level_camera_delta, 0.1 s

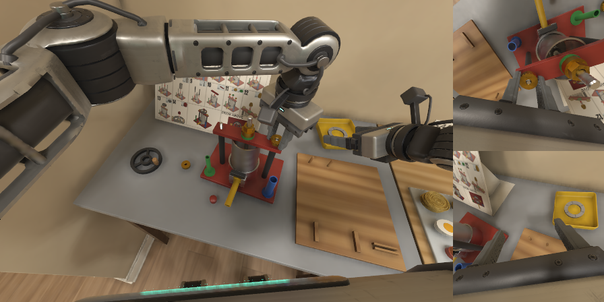R 306 351 310, -22 66 72, 95 0 30, 89. L 121 330 277, 0 100 1, -57 0 82, 28. Base. Head -4 54. Camera 528, 0 81 59, 100 0 0

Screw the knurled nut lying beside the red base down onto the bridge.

R500500500 L500500499500500500516 B500500500
